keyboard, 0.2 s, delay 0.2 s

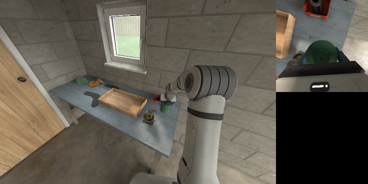R 241 556 595, 4 95 30, 99 0 -14, 84. Base. Camera 727, 0 58 82, 100 0 0

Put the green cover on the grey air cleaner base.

> a36 r25 s11 q4 x10
